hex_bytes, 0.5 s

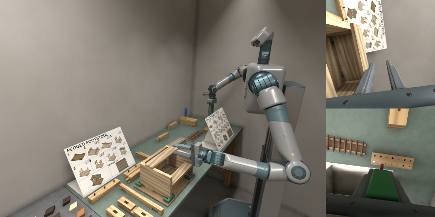R 488 627 1790, 0 100 0, 60 0 80, 42. L 75 562 977, -81 11 58, -8 -99 7, 34. Base. Camera 823, 0 31 95, 100 -1 0

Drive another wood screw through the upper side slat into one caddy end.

80C7FC803800800800C0E8177F97F9800800800BCE800800800
